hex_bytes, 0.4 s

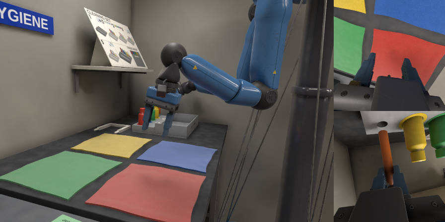R -31 168 1416, -88 47 4, -5 0 -100, 18. L -27 169 665, -20 98 6, 93 21 -29, 56. Base. Camera 312, 1 17 99, 100 -4 0

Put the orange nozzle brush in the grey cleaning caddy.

849815837800800800FFF800800800800800800677800800800
